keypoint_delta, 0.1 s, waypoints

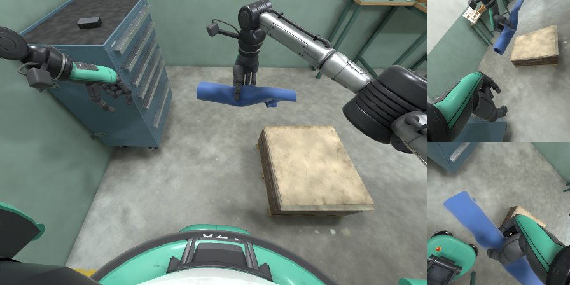R 80 373 437, -5 82 -57, 7 57 82, 24, tips 20 18 125, 21 60 127, 4 54 126, -13 53 121, -28 51 109. L -277 333 352, 0 100 -1, -76 0 -65, 20, tips 15 -22 124, 16 -72 125, 6 -43 74, -10 -41 66, -21 -39 60. Base. Head 4 52. Camera 526, 0 83 55, 100 1 0

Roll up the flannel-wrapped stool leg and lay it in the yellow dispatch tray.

R499499498502510515500492491t496524495i499486495m500494497r500498499l501498499 L500499499504501504497501498t500500500i500500500m500500500r500500500l501500499 B512501500 E500499
